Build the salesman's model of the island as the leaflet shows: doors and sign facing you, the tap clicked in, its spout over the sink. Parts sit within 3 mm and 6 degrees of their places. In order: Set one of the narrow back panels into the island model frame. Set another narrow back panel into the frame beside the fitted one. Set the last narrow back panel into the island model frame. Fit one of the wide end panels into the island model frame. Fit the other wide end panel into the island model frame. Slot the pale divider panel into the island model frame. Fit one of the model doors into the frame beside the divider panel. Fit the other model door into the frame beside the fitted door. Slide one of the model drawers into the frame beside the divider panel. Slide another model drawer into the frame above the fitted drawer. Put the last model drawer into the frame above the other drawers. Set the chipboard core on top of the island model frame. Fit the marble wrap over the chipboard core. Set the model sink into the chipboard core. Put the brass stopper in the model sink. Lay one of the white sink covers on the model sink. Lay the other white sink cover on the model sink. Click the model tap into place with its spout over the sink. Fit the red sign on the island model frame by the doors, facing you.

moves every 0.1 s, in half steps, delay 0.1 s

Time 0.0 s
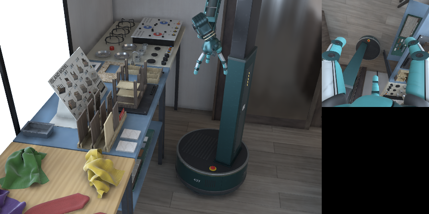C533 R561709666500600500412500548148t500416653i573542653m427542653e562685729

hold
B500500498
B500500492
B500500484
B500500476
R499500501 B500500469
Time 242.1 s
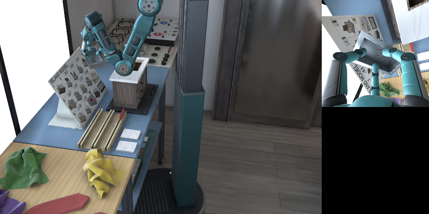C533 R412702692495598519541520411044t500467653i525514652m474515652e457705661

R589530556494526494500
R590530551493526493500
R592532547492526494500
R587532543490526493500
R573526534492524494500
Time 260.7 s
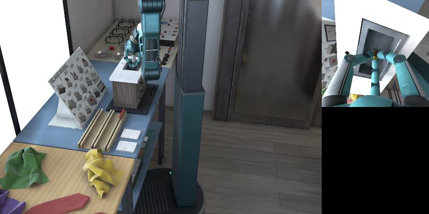C533 R461735720500600500592500462011t500486652i512507652m488507652e487711657

R500490500
R500494500t500502499i497498498m504498498
Rt500505497i492496495m508496495
Rt500508494i489494492m512493492
Rt500508495i489494493m511494493
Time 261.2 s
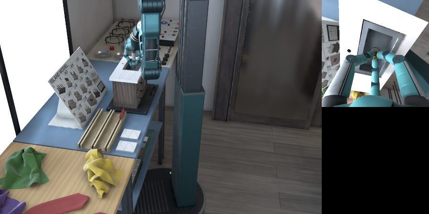C533 R461732720500600500592500461008t500488653i511506653m490506653e487711659

R500502500i490494494
R500504500
R500508500
R500512500
R500512500
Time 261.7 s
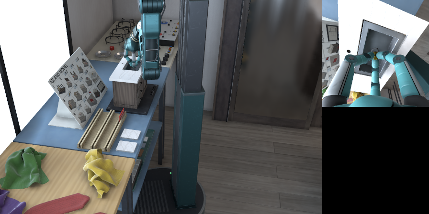C533 R461733720500600500592500461007t500488652i511506652m490506652e487711658

R500510500
R500506500
Rt500505498i493496496m507496496
R500496500t500502499i497499499m503499499
R500490500t500499500i501500500m499500500
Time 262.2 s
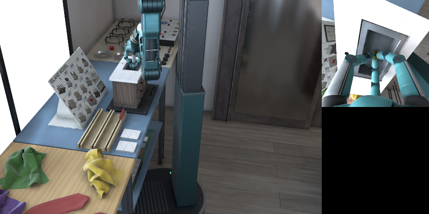C533 R461735720500600500592500461007t500488652i511506652m490506652e487711657

R500488500t500499500i501501500
R500488500t500498500i501501500m499501500
R500484500
R500478500
R500472500m498501500
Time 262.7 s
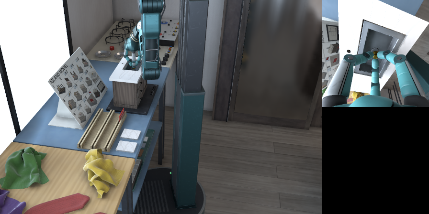C533 R461732720500600500592500461011t500486652i513507652m488507652e487711659

R500472500t500499500i501501500
R500482500m498501500
Rt500499500
Rt500499500
hold
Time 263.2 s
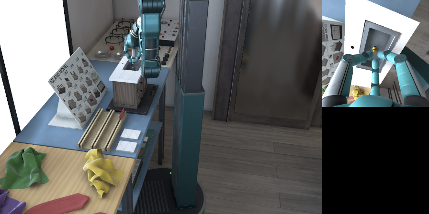C533 R461727720500600500592500461015t500484652i514508652m486508652e486711663

R500502500t500502500i498499500m502499500
R500510500t500504500i496498500m504498500
R500520500m504497500
R500524500t500504500i496498500m505497500
R500520497t500504500i496498500m505497500
R500512497t500504500i496498500m505497500
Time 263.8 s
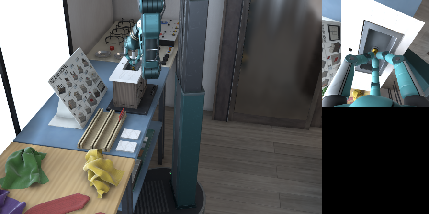C533 R461731720500600500592500461005t500489652i510506652m491505653e487711660

R500506500t500504501i496498500m505497500
R499504501t500504500i496497500
R500504500t500502499i497498498m504498498
R500508500t500505497i493496496m508496495
R500512500
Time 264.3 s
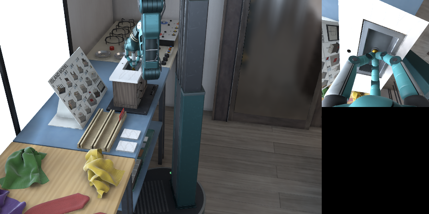C533 R461733720500600500592500461000t500492653i507504653m493504654e487711659

R500516500m507496496
R500518500t500506497i492495496m509495495
R500518500t500509496i489493494m512493494
R499516499m513493493
R499508499t500505497i493496495m508496495
